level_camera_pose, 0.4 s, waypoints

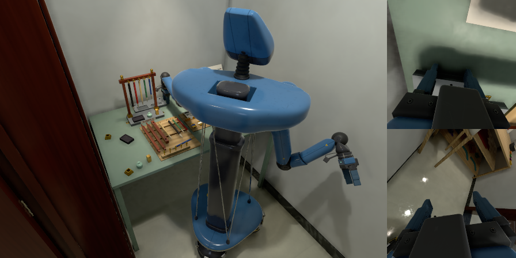R 794 933 759, 17 64 -75, -27 -70 -66, 94. L -243 1031 1731, -4 100 -2, 46 0 -89, 60. Base. Camera 1851, -1 61 79, 100 1 0
R699733440517564425473430434094 L439758683496600498546500411060 B500500500

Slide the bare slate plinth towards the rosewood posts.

R698733440517564425473430434094 L431758679486599493547500412060 B500500501
